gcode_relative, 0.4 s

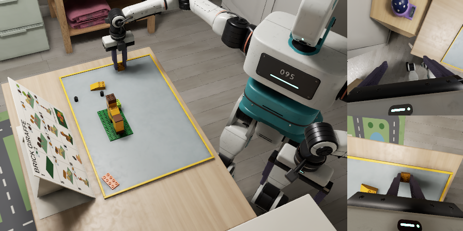R 175 -705 25, 1 0 -100, -88 48 0, 31. L 475 180 285, 0 0 -100, 0 -100 0, 128. Base. Camera 1082 162 1193, -54 -33 -77, -58 81 6

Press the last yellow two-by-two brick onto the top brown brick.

T1 G91 G1 X21.8 Y15.8 Z23.0 A0.0 B0.0 C0.0 S19.7
